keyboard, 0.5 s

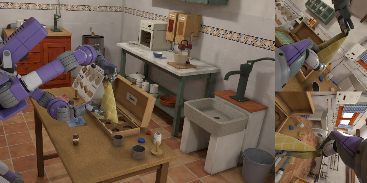R -115 521 1503, 9 57 -82, 99 0 10, 0, tips 16 43 124, 21 53 127, 4 48 125, -13 47 122. L -144 675 1457, 99 14 -8, -10 14 -98, 29, tips 15 -25 125, 21 -69 126, 4 -69 126, -13 -69 122. Base. Camera 877, 3 35 93, 100 -8 0

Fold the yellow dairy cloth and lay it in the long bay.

L> x1
